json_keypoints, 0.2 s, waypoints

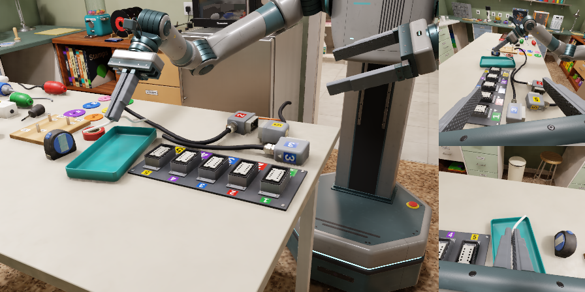R 840 -434 121, 73 3 -68, 4 -100 0, 5. L 665 30 232, 11 -93 -36, -95 -21 24, 128. Camera 1422 221 436, -76 -48 -44, -51 86 -4
{"right": {"points": [752.3, -438.0, 202.0, 840.0, -421.9, 120.7, 841.0, -446.5, 120.7]}, "left": {"points": [651.5, 141.6, 274.8, 595.0, 14.9, 249.6, 735.5, 45.6, 214.5]}}

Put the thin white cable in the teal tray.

{"right": {"points": [765.8, -434.2, 191.6, 855.3, -427.6, 111.3, 854.6, -447.6, 111.4]}, "left": {"points": [650.9, 141.1, 274.8, 594.4, 14.4, 249.7, 735.0, 45.1, 214.8]}}
